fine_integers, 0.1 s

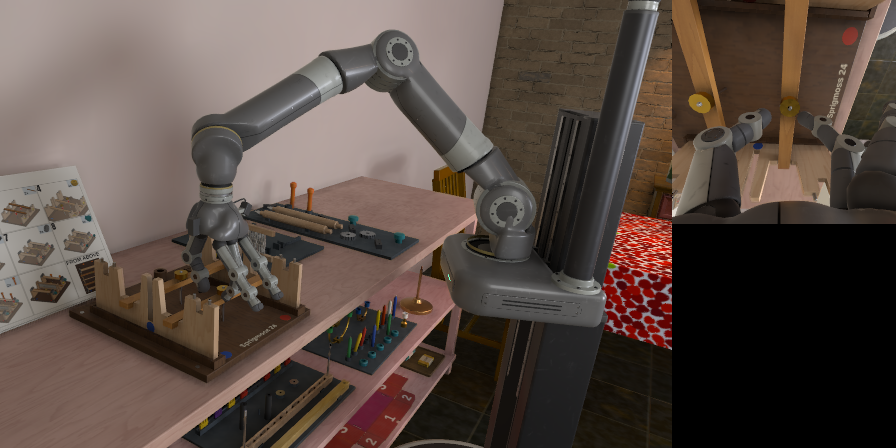R 632 201 95, -1 0 -100, -89 45 1, 36, tips 0 -30 176, 30 124 157, 0 29 178, -30 124 157. Base. Camera 374 1137 543, 4 -95 -30, -99 -6 9
63163,20109,9465,16459,-26676,-45,3561,0,-2981,17597,3034,12443,15703,0,2910,17832,-3034,12442,15721,0,0,0

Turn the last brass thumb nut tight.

61673,19012,9456,18321,-25521,35,3278,0,-2971,17608,3034,12429,15776,0,2710,17831,-3034,12495,15725,16,0,-2
